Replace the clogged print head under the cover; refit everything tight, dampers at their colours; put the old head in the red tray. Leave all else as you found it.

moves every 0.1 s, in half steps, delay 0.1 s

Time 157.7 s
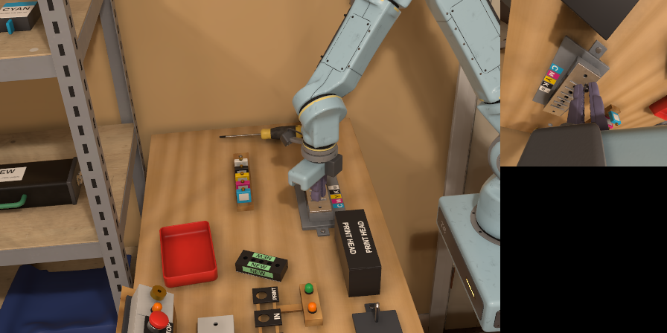C535 R520709521500600500435500424008e574604548

R446498566500538498500
R444500568502538500500
R442500568502538502500
R442502568502536500500
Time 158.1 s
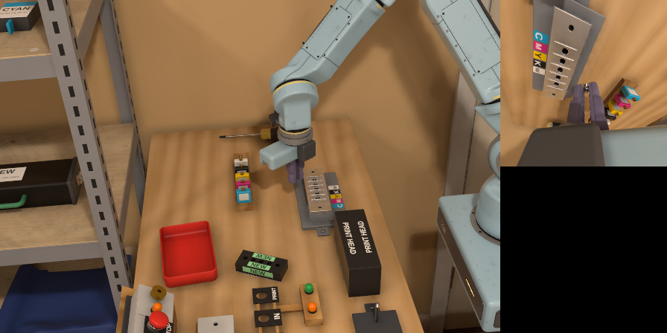C535 R508709535500600500416500446008e569608553

R444502568500536500500
R444502568500538500500
R444502568502538500500
R444502566502536502500
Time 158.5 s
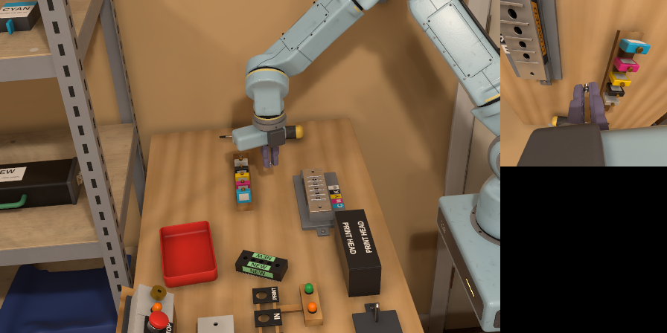C535 R495709550501600500404501472008e563615558

R448504563500536502500
R452508559500534500500
R457524553500522500500
R467536546e472544528
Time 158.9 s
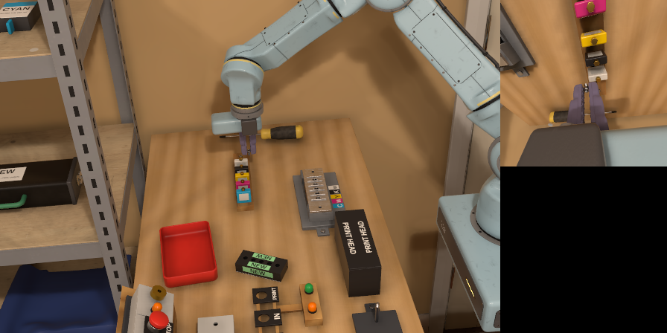C535 R485712563500600500400500495008e556623562

R480536531e481536523
R491530515e487522513
R498516500e494508502
Re498502500
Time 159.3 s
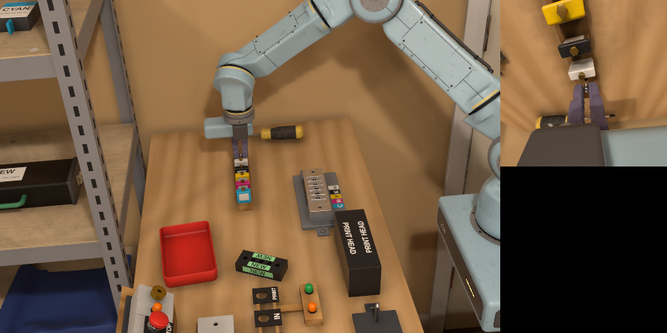C535 R482718568500600500400500495008e553628565

R502500500
hold
hold
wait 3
R498506500
